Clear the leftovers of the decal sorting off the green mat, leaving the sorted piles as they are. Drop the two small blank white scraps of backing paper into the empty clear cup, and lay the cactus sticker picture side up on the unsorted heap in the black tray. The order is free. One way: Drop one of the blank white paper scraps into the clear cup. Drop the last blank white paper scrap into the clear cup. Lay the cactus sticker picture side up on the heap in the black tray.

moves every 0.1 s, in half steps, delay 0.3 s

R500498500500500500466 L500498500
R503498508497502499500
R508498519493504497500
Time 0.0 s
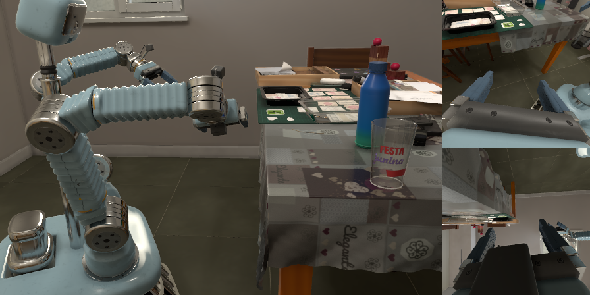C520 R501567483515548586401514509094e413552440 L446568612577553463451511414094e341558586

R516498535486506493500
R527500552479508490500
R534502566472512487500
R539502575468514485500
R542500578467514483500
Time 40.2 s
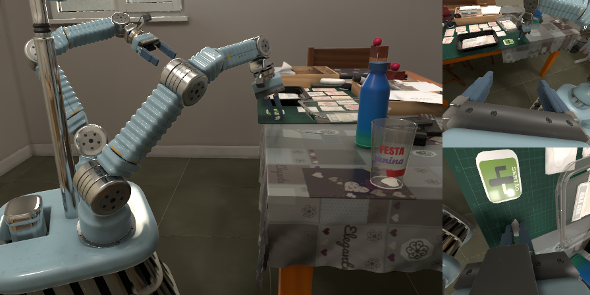C520 R543583557532595498595468494015e473541498 L446541612577553463451511414094e340531586

R478500500
R478500500
R479500502
R479500502
R479500502
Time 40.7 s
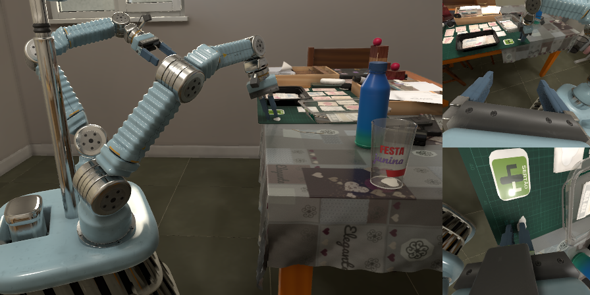C520 R538583557531595498595469494015e471539495 L446541612577553463451511414094e340531586

hold
hold
hold
R497490499501500504540
R499482498502500511540
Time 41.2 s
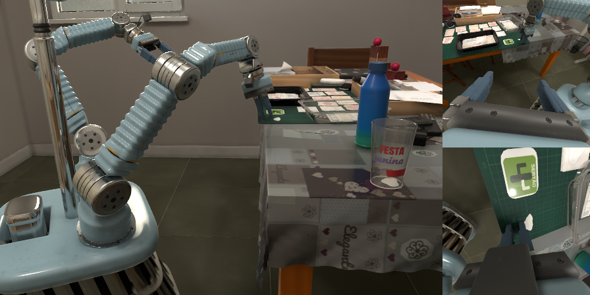C520 R535583557531595498595469494016e469537494 L446541612577553463451511414094e340531586

R502482496502500518540
R502488496503500522540
R502494499502500521540
R502494499500500514532
R501496497500500507500
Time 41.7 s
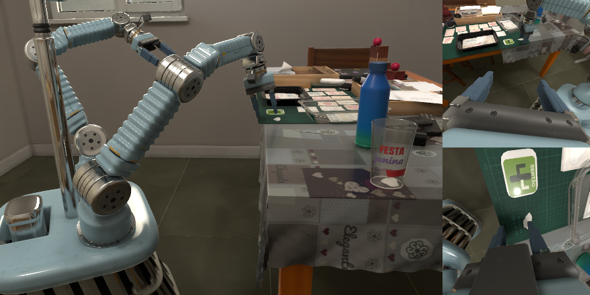C520 R535581557521598499598479493062e473541498 L446541612577553463451511414094e340531586

R501498497
R501506497
R499514498
R499518498
R499518498
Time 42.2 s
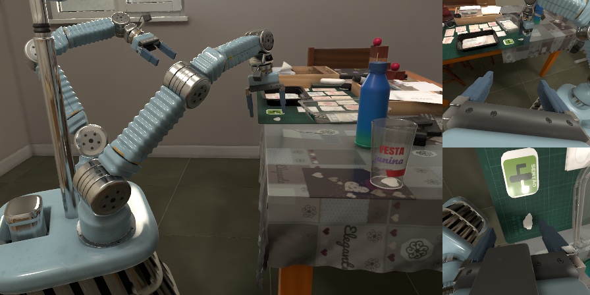C520 R535581557514599499599486494094e475544501 L446541612577553463451511414094e340531586

R501518497
R498516497
R496510498
R492502498
R490502499
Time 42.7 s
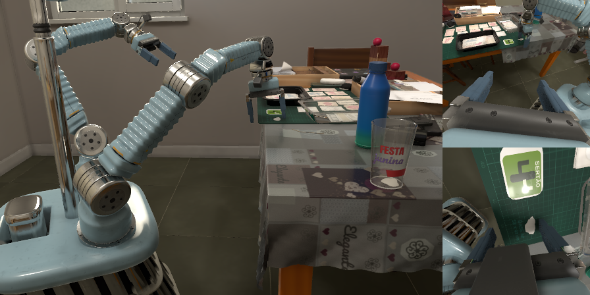C520 R536586557514599499599486494094e475544499 L446541612577553463451511414094e340531586

R486502500
R486502500
R484500501
R484500501
R486502500
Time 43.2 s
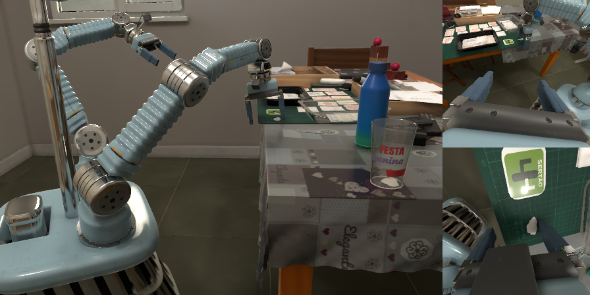C520 R534586557516599499599484493094e474542497 L446541612577553463451511414094e340531586

R489502498
R487502499
R484500498
R486500500
R490502499
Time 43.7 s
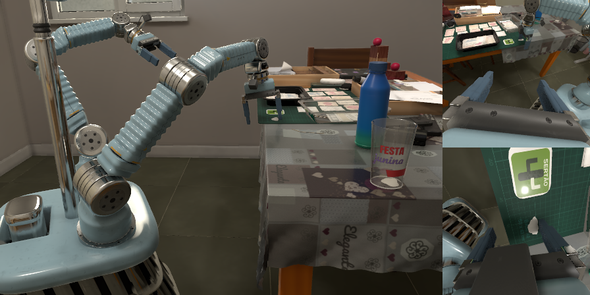C520 R532586557516599499599484494094e473541496 L446541612577553463451511414094e340531586

R490502499
hold
hold
hold
R492500498
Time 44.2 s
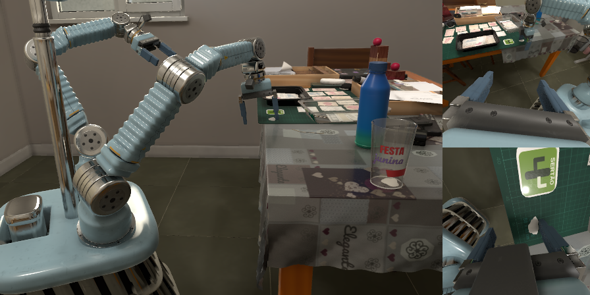C520 R530586557515599499599485493094e472540495 L446541612577553463451511414094e340531586

R487500499
R484502498
R484502498
R487502499
R487502499
R487502499
R487502499
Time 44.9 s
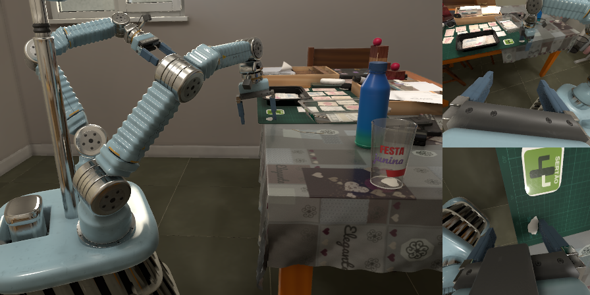C520 R527586558515599499599485493094e471538494 L446541612577553463451511414094e340531586

R487502499
R487502499
R487502499
R486502500
R484502501
